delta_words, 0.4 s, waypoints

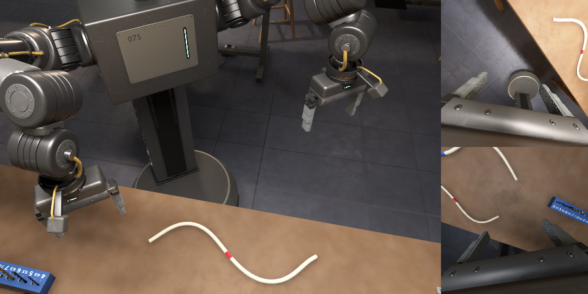R -273 584 327, 0 100 0, -92 0 -40, 110. L 231 555 562, 0 100 0, -92 0 -40, 110. Camera 1652, -3 76 65, 100 3 0

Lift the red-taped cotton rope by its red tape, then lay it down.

R right 112 up 1 away 5 ccw 10 L right 64 away 88 ccw 10
